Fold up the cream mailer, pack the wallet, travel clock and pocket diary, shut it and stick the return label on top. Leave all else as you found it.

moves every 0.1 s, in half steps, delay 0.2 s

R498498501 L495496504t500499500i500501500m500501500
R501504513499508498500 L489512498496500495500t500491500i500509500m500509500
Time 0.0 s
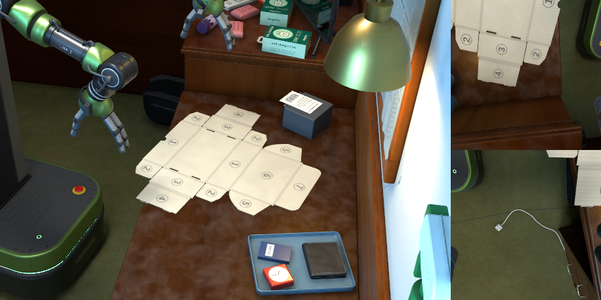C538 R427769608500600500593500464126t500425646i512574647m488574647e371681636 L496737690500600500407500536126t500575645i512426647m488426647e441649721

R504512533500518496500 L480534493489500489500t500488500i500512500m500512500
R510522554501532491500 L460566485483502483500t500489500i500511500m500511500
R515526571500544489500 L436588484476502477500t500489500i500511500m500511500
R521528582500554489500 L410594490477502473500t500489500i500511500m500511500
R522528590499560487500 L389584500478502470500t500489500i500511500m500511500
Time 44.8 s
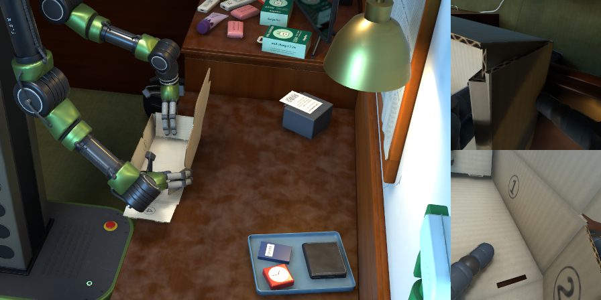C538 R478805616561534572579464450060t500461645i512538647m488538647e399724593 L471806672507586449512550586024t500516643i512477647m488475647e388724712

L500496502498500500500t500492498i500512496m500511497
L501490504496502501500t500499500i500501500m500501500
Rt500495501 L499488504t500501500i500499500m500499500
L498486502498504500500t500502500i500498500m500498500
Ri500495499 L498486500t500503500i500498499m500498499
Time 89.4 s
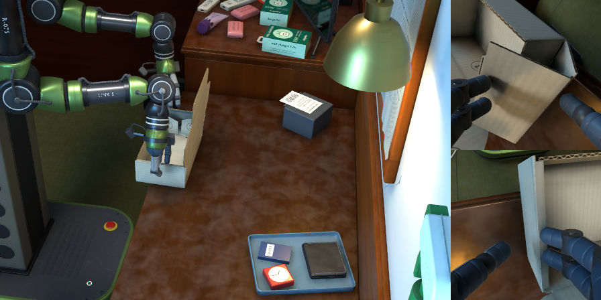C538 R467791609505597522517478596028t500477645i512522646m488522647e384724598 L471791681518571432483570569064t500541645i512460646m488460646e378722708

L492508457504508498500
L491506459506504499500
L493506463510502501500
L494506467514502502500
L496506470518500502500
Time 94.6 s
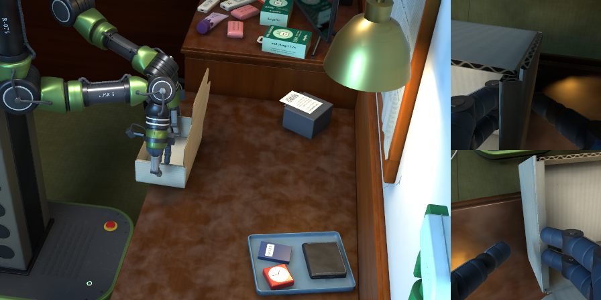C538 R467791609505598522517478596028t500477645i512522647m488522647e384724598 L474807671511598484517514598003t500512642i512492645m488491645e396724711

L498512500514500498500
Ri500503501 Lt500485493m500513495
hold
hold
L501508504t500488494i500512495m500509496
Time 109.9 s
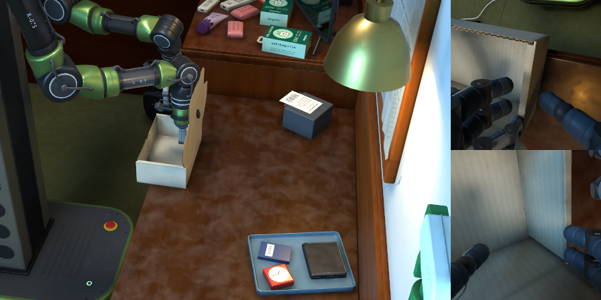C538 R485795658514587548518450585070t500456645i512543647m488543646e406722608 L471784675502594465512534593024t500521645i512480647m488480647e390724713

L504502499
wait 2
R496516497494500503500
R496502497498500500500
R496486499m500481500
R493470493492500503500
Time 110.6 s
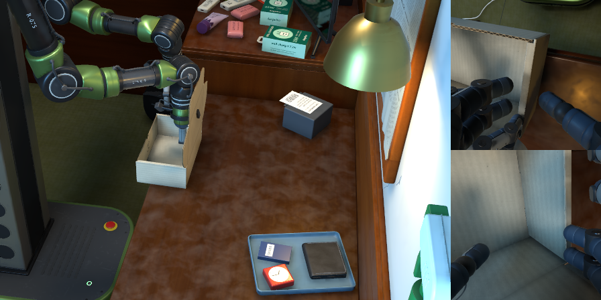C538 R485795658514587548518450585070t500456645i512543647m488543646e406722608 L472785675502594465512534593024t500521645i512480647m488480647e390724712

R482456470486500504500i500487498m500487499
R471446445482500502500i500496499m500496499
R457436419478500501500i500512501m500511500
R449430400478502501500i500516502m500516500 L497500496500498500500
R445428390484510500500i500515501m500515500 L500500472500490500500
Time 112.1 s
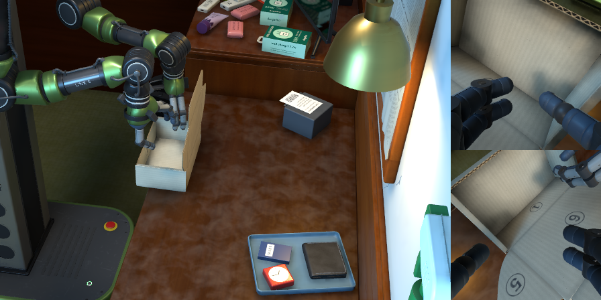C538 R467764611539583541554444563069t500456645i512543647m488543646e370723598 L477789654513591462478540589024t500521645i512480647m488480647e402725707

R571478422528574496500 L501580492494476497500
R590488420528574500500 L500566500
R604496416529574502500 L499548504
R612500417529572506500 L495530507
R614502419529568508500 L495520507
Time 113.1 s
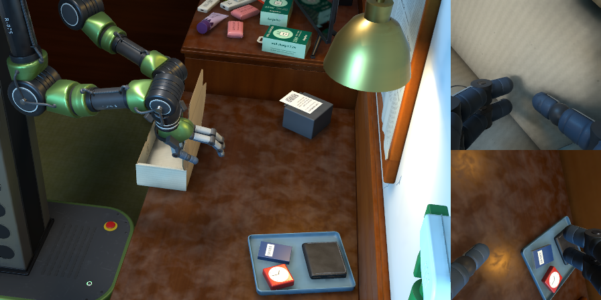C538 R500758580567573515574439471069t500456645i512543647m488543646e397724595 L478807651525589461461546580018t500514642i512480647m488480647e404724706

R621480422531566524500 Lt500514506
R617470424532568528500 Lt500516506
R612462429532568532500 Lt500517506
R599452437533568534500 Lt500519506
R588444444533566534500 Lt500520506
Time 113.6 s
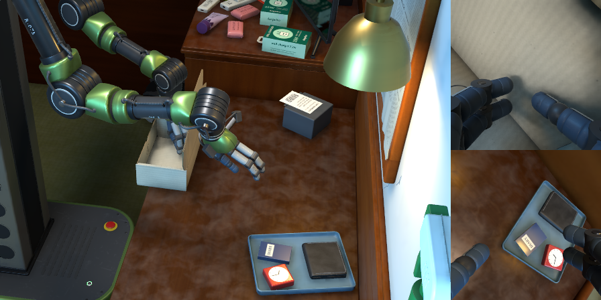C538 R524756564558581502559459430069t500456645i512543647m488543646e423716583 L478807651525589461461546580017t500514643i512480647m488480647e404724706

R574438452533564536500 Lt500521506
R563434459531560534500 Lt500522505
R546442470526550531500 Lt500523505
R532454480519538524500 Lt500524505
R517472490512524517500 Lt500525505
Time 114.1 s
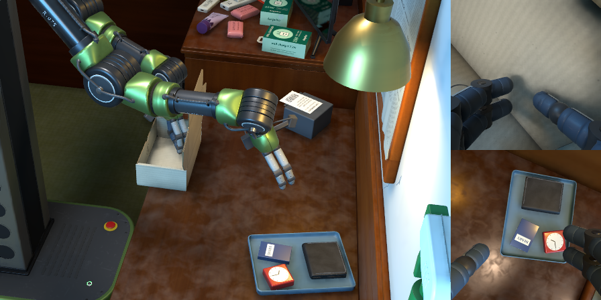C538 R540748553540592500531486406069t500456645i512543647m488543646e447698571 L478806650525588460461547579019t500515644i512480647m488480647e403724706

Lt500526505
Lt500527505
Lt500527505
Lt500528505
Lt500529505
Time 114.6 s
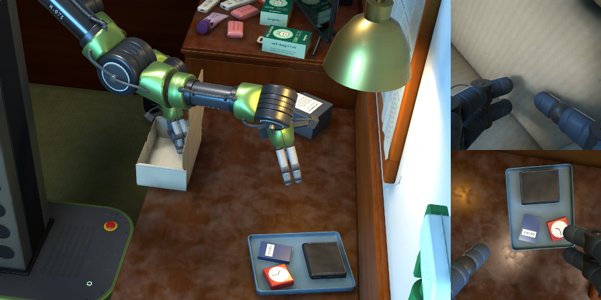C538 R545741550527596503511500401069t500456645i512543647m488543646e454689567 L478806650525588460462547579020t500517644i512480647m488480647e403724706

Lt500530505
Lt500530504
R501498504 Lt500531504
Lt500531504
Lt500531504
R501500504 Lt500532504
hold
Lt500532503
Lt500533503
hold
Rt500492500i500508500m500508500 L493520509
Rt500483500i500516500m500517500 L495516507
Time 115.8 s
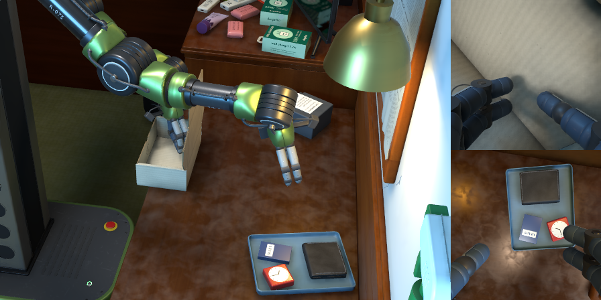C538 R545741550527596503511500401069t500456645i512543647m488543646e454689567 L479806650525588459462548579023t500520645i512480647m488480647e403724706

Rt500477500i500522500m500522500 L507514505t500532503
Rt500480500i500519500m500519500 L529514502t500532503
Ri500513500m500512500 L555516501
L581518500t500529503
Ri500502500m500502500 L596520496t500526503
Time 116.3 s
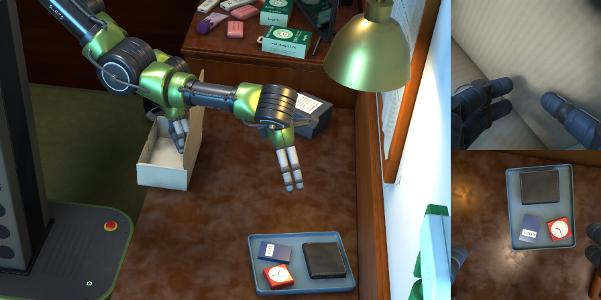C538 R545741550527596503511500401118t500432646i512566647m488567647e454689567 L480805649524588460461547579027t500524645i512480647m488480647e404724705

L602522493t500523503
L604522491t500522503
L602522491t500501500i500505499m500503499
R502500502 L604522491t500488496i500510497m500509497
L608520490t500480493i500515495m500514495
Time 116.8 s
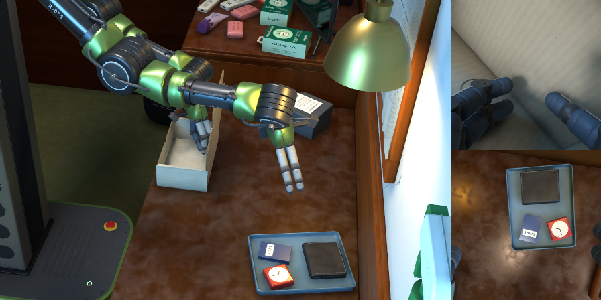C538 R545741550527596503511500401124t500429646i512570647m488570647e454688567 L498805648524589460461546580029t500527646i512480647m488482646e418722698

L599510489i500510496m500510496
L580500492t500508505i500491503m500491503
L552480495
L526452499t500512505m500487504
L506422503500500498500t500511504i500496501m500488503
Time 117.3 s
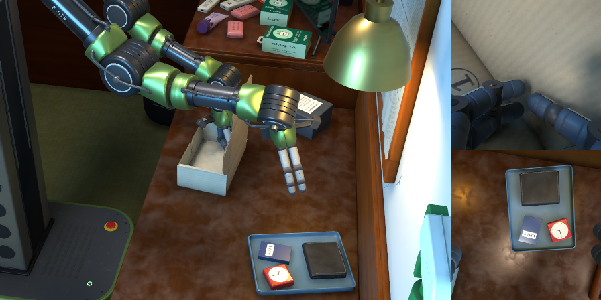C538 R546741550527596503511500401124t500429646i512570647m488570647e454689567 L517808646524588460461547580005t500511641i512487645m488490644e437715690

L493392505498502498500t500505501
L483378510498504498500t500501500m500497501
L476378517498506496500m500501500
L470392530498508496500t500499500
L466414547497510494500t500499500m500502499
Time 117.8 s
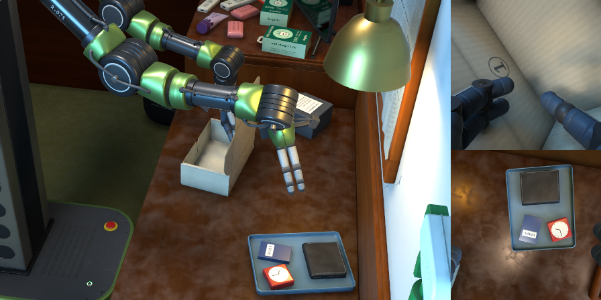C538 R546741550527596503511500401124t500429646i512570647m488570647e454689567 L518791646525588459463548580027t500522646i512480647m488477647e434717692

L460430566495512491500m500502499
L451434585494514489500
L444430596496516486500
L437424601496516486500
L432420600498516486500
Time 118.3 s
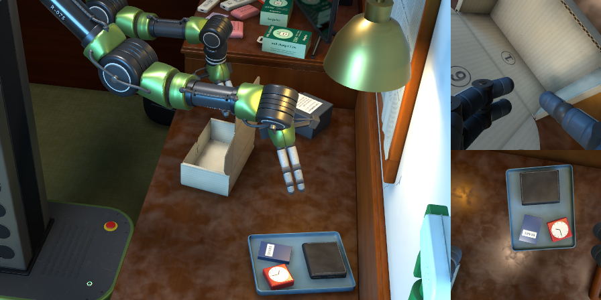C538 R546741550527596503511500401124t500429646i512570647m488570647e454689567 L511774657527585455472552581024t500521646i512480647m488480646e422722699

L432416598498514486500
L432414596498512486500
L432412594498510484500
L431412592500508484500
L429412590500508484500
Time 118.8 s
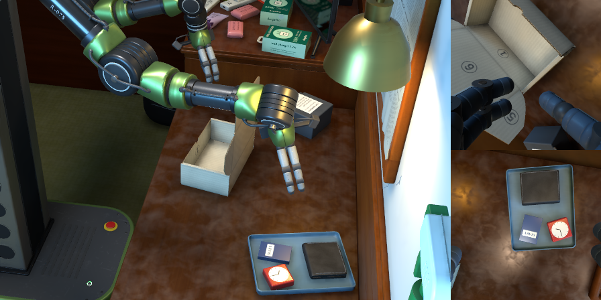C538 R546741550527596503511500401124t500429646i512570647m488570647e454689567 L498758676530582451485555582024t500521646i512480647m488480646e404724707

L429412590502506486500
L431412590502504486500
L436418581502502486500
L444430568500502488500
L458450548501502490500
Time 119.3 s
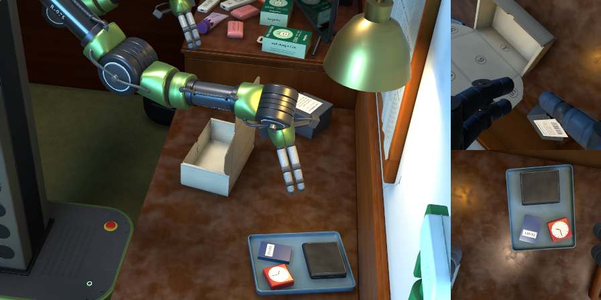C538 R546741550527596503511500401124t500429646i512570647m488570647e454689567 L485740694536578449494556583024t500521646i512480647m488480646e389724708

hold
hold
hold
L498498502
hold
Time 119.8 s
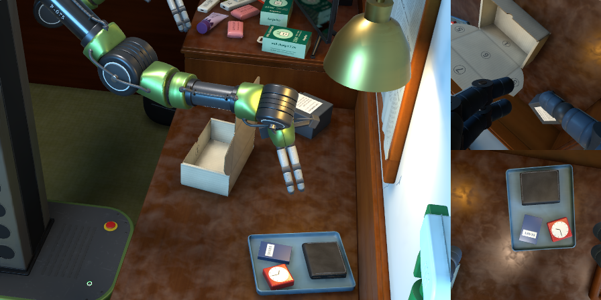C538 R546741550527596503511500401124t500429646i512570647m488570647e454689567 L479733701540576449498556583024t500521646i512480647m488480646e382723705

hold
hold
hold
R496496501 L494498503
R494496501 L495498505
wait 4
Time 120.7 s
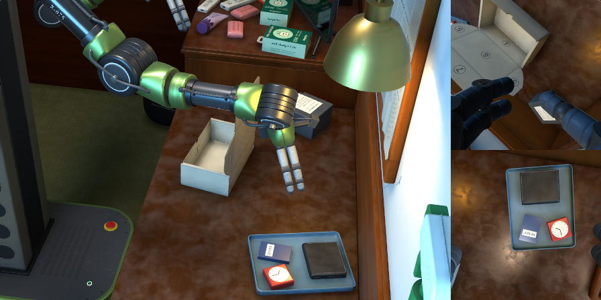C538 R545741550527596503511500401124t500429646i512570647m488570647e454689567 L478732701540576449498556583024t500521646i512480647m488480646e382723705

B506500500
B517499499
B530498497
B540498496
B545498496
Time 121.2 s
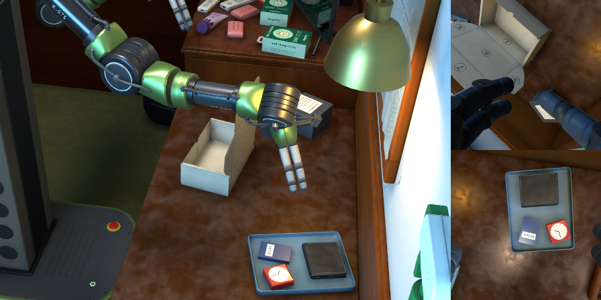C538 R548740549527596503511500401124t500429646i512570647m488570647e456689567 L481732701540576449498556583024t500521646i512480647m488480646e385723705

B545497497
B539497497
B529499498
B515500499
hold
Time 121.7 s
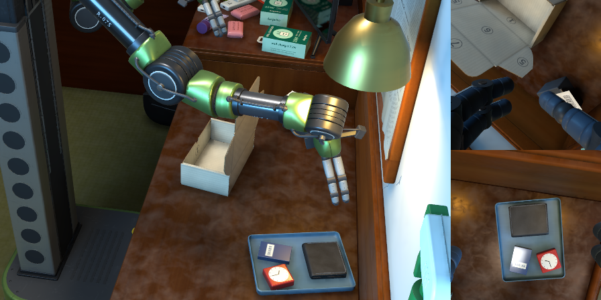C538 R571742542526596503510500400124t500429646i512570647m488570647e477689561 L507733695539577449499556583024t500521646i512480647m488480646e407723700

hold
R494496503
hold
hold
hold
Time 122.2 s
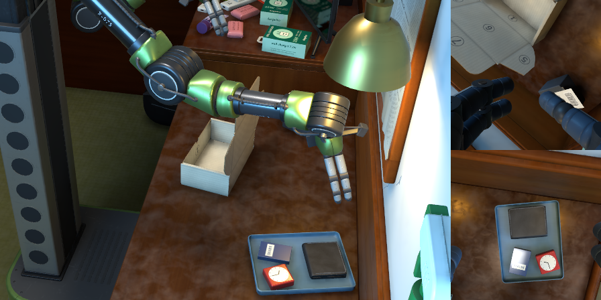C538 R571740542527596503510500400124t500429646i512570647m488570647e480690561 L506732695539576449500556583024t500521646i512480647m488480646e410722700

hold
hold
hold
hold
hold
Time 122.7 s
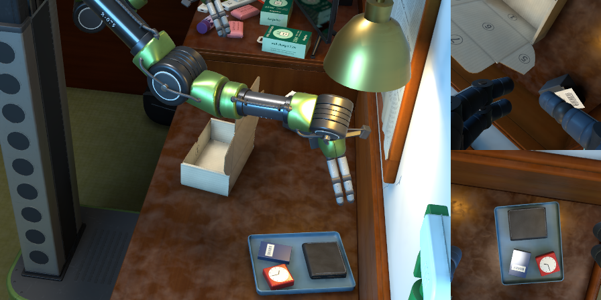C538 R572741542527596503510500400124t500429646i512570647m488570647e480689561 L508732695539576449499556583024t500521646i512480647m488480646e411723700

hold
hold
R498504500e502504500 L498506500e502506500
R496514501e502514500 L496516501e502516500
R496528501e502528500 L496530503e502532500
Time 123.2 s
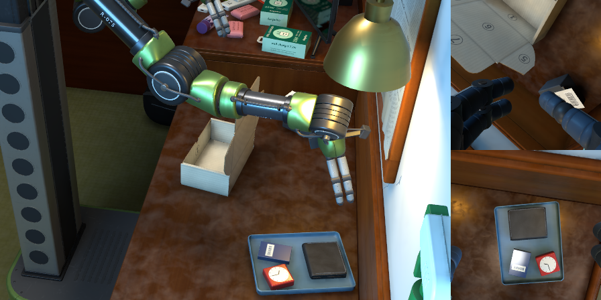C538 R572741542527596503510500400124t500429646i512570647m488570647e480689561 L507732695539576449499556583024t500521646i512480647m488480646e411723700

R496542503e502542500 L498542502e504544499
R498554502e502550500 L498556502e500552500
R498566502e502554500 L498566500e496556501
R498564502e502554500 L498566500e496558501
R498560500e502554500 L498562500e500558500
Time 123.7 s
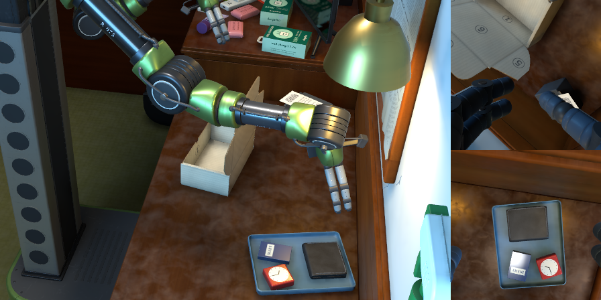C538 R572747542527596503510500400124t500429646i512570647m488570647e480695561 L507738695539576449499556583024t500521646i512480647m488480646e411728700

R498556500e502554500 L498556502e502558500
R498556500e502554500 L498556502e502558500
R498556500e502554500 L498558502e502558500
R498554502e502556500 L498556500e502558502
R498554502e502556500 L498556500e502558502
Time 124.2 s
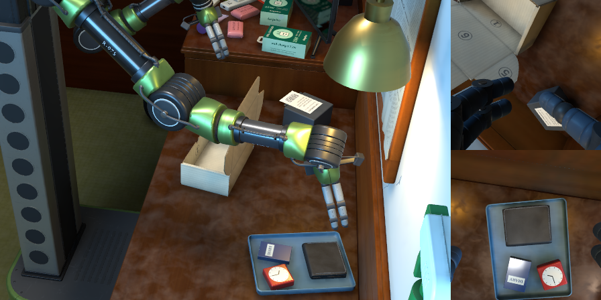C538 R572760542527596503510500400124t500429646i512570647m488570647e480706561 L507751695539576449499556583024t500521646i512480647m488480646e410739700

R498556502e502556500 L498556500e502558502
R496554503e502556500 L498556502e504558501
R498554500e502554500 L498556502e504558501
R498554500e502554500 L498556502e504558501
R498556500e502554500 L498558500e502558500
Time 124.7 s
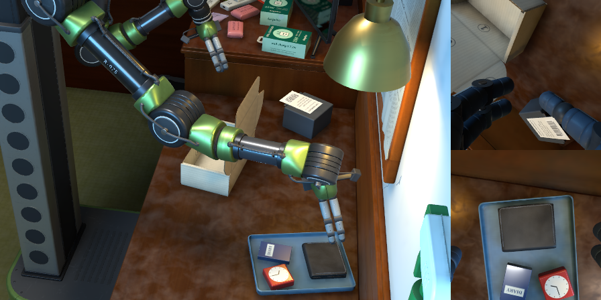C538 R572772542527596503510500400124t500429646i512570647m488570647e480717561 L507763695539576449499556583024t500521646i512480647m488480646e410751700

R498554500e502556500 L498556500e502558502
R498556500e502556500 L498556500e502558502
R498554502e502556500 L498556500e504558501
R498556502e502556500 L498556502e504558501
R498550502e502556500 L498552502e506560501
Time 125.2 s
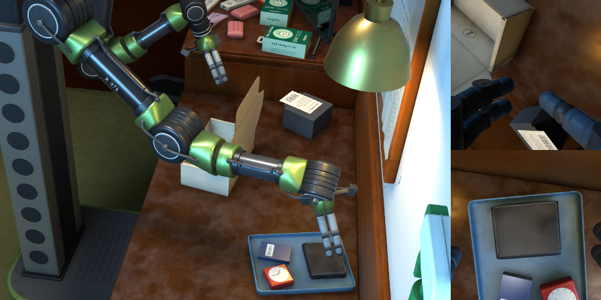C538 R572783542527596503510500400124t500429646i512570647m488570647e480729561 L507775695539576449499556583024t500521646i512480647m488480646e410762700

R498542500e502554500 L498544502e510560501
R498530500e502540500 L498530500e510546503
hold
hold
hold
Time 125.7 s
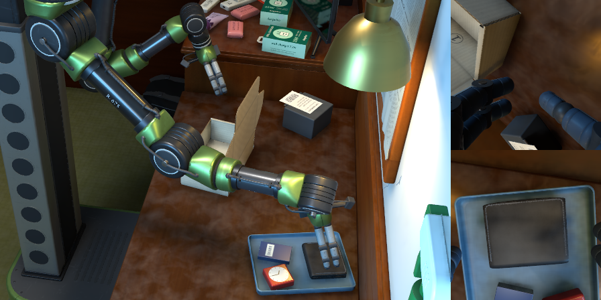C538 R572792542527596503510500400124t500429646i512570647m488570647e480740561 L507784695539576449499556583024t500521646i512480647m488480646e411773700

hold
R503524504
R509546505
R509560505500500498500
R504560501
R498554502
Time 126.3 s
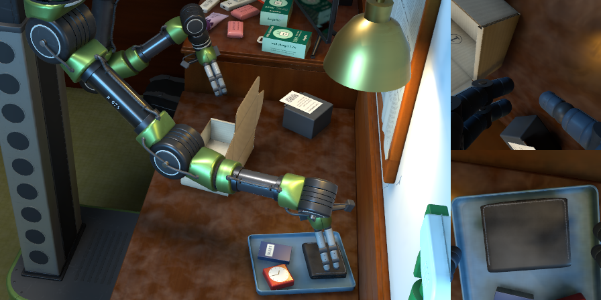C538 R572794542527596503510500400124t500429646i512570647m488570647e481740561 L507784695539576449499556583024t500521646i512480647m488480646e411775700

R496546501
R498530500
R498516500
hold
hold
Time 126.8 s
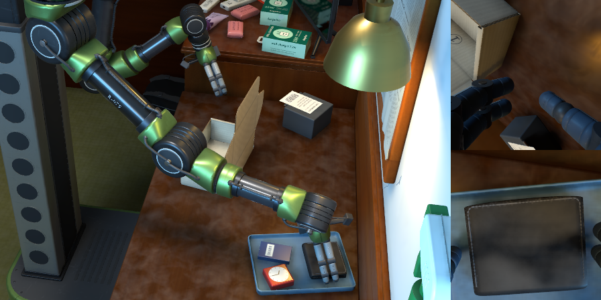C538 R573806543528596503510500400124t500429646i512570647m488570647e482739560 L507784695539576449499556583024t500521646i512480647m488480646e411775700

hold
Rt500504500i500497500m500496500
Rt500512500i500489500m500489500
Rt500512500i500489500m500489500
Rt500503500i500501499m500499500
Rt500502501i500499501m500498501
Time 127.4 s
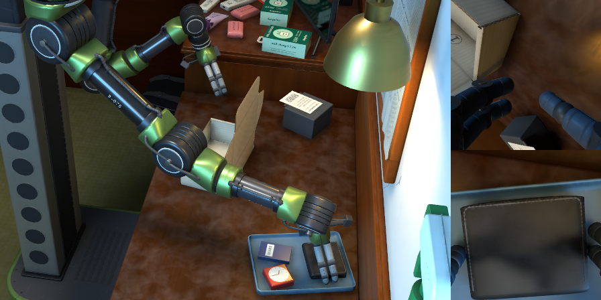C538 R573807542528596502510500400110t500437646i512563647m488565647e482739560 L507784695539576449499556583024t500521646i512480647m488480646e411774700

Rt500509502i500492502m500493502
R498496502t500519502i500484502m500484502
R498478502m500484502
R498460502t500516501
R486454490500506498500
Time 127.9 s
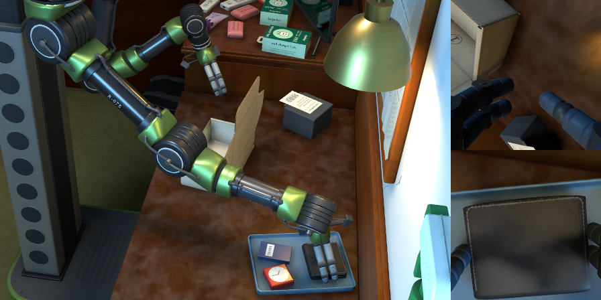C538 R573807543528596502510499400104t500441646i512562647m488562647e482739560 L507784695539576449499556583024t500521646i512480647m488480646e411774700

R466460475498512498500
R432470451495522497500
R406472435493528495500
R380474439493534493500
R366472455493534495500
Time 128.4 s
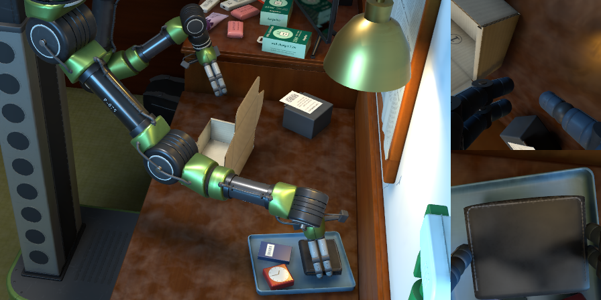C538 R568800538529596499503498400102t500442646i512561647m488561647e477745561 L507784695539576449499556583024t500521646i512480647m488480646e411775700

R358470482493534497500
R357468507494532499500
R361470532496528501500
R366470552498526500500
R373472569500522502500
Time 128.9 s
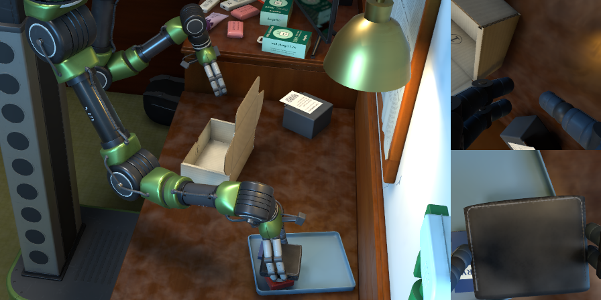C538 R542794531530595488480494402102t500442646i512561647m488561647e455763566 L507784695539576449499556583024t500521646i512480647m488480646e411775700

R378472578500520502500
R386472589503518504500
R393472596505516503500
R400472604505514505500
R404474607507512505500
